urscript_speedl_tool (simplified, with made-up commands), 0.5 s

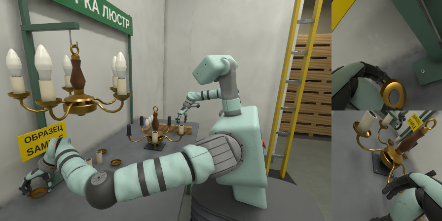R 128 378 1189, 0 100 0, -84 0 -55, 46, tips 13 10 105, 20 68 105, 5 68 106. L -471 457 539, 0 100 0, 98 0 21, 50, tips 12 -8 105, 20 -71 105, 5 -71 105. Base. Camera 498, 0 24 97, 100 -2 0

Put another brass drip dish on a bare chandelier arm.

right: speedl(in_tool([0.000, 0.000, 0.000, 0.00, 0.00, 0.00]), a=5)
right: rq_move(109)
right: set_thumb([0.000, 0.000, 0.000])
right: set_index([0.000, 0.000, 0.000])
right: set_middle([0.000, 0.000, 0.000])
left: speedl(in_tool([-0.054, 0.120, -0.029, 0.01, 0.01, 0.58]), a=5)
left: rq_move(143)
left: set_thumb([0.000, 0.000, 0.000])
left: set_index([0.000, 0.000, 0.000])
left: set_middle([0.000, 0.000, 0.000])
set_base([0.000, 0.000, 0.000])
